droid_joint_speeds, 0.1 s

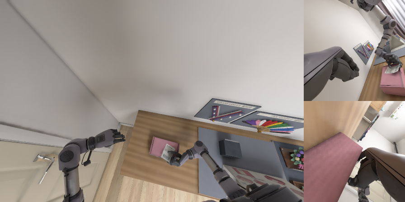R joints -25 18 84 105 -88 150, 195 -140 872, 63 77 -6, -78 63 -6, 22, tips 15 23 124, 23 76 125, 5 44 74, -11 40 66, -27 38 59. L joints -1 21 121 95 -87 -60, 362 111 1104, 0 -62 -79, 0 79 -62, 0, tips 15 -41 124, 21 -51 126, 5 -49 125, -12 -42 60, -27 -38 55. Torso joints 786. Base. Camera 222 -21 1722, 46 -15 -87, -32 -95 0

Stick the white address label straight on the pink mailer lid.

[0.00, 0.00, 0.00, 0.00, 0.00, 0.00, 0.81, 0.000, 0.000, 0.000, -0.002, -0.013, 0.006, 0.000, 0.000, 0.000, 0.000, 0.000, 0.000, 0.000, 0.000, 0.000, 0.00, 0.00, 0.00, 0.00, 0.00, 0.00, 1.00, 0.000, 0.000, 0.000, 0.000, 0.000, 0.000, 0.000, 0.000, 0.000, 0.000, 0.000, 0.000, 0.000, 0.000, 0.000, 0.000, 0.000, 0.000, 0.00]
